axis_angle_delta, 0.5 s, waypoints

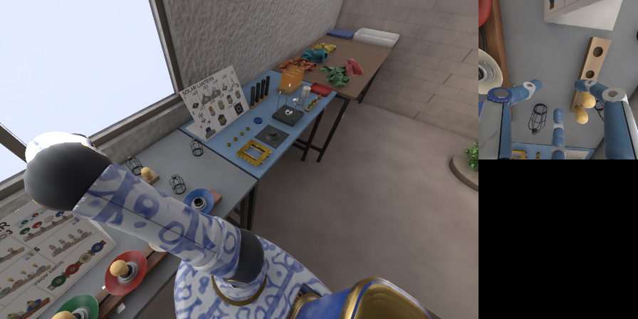R 561 77 983, 1 -1 -100, 93 -37 1, 60, tips 0 -38 146, 32 19 146, -33 19 147. Base. Camera -12 90 1602, 41 -51 -76, -78 -62 0

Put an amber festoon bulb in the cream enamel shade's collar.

position: 6.0 -4.0 -1.3; rotation: -0.01 0.01 1.00 50.3; gripper: 6.0; thumb: 0.0 -0.1 0.0; index: 0.0 0.0 0.0; middle: 0.0 0.0 -0.1
